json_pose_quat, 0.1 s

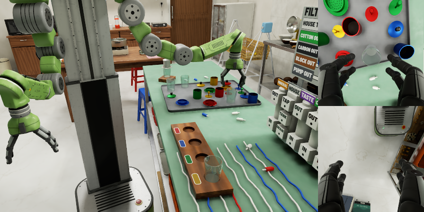R 358 -286 102, 0 0 -100, 0 100 0, 126, tips 18 -74 147, 18 74 147, -18 74 147, -18 -74 147. L 173 731 119, 0 0 -100, 57 82 0, 75, tips 19 46 146, 18 -46 146, -18 -46 146, -18 46 146. Base. Camera 1165 -122 579, -84 34 -42, 39 92 -4
{"right": {"position": [0.358, -0.286, 0.102], "rotation": [0.000, 0.000, -1.000, 0.001], "gripper": 0.126, "thumb": [0.018, -0.074, 0.147], "index": [0.018, 0.074, 0.147], "middle": [-0.018, 0.074, 0.147], "ring": [-0.018, -0.074, 0.147]}, "left": {"position": [0.173, 0.731, 0.119], "rotation": [0.000, -0.297, -0.955, 0.000], "gripper": 0.075, "thumb": [0.019, 0.046, 0.146], "index": [0.018, -0.046, 0.146], "middle": [-0.018, -0.046, 0.146], "ring": [-0.018, 0.046, 0.146]}, "base": [0.000, 0.000, 0.000]}

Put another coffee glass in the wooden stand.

{"right": {"rotation": [0.000, 0.000, -1.000, 0.000]}, "left": {"position": [0.174, 0.731, 0.118], "gripper": 0.074, "thumb": [0.019, 0.045, 0.146], "index": [0.018, -0.045, 0.146], "middle": [-0.018, -0.045, 0.146], "ring": [-0.018, 0.045, 0.146]}}
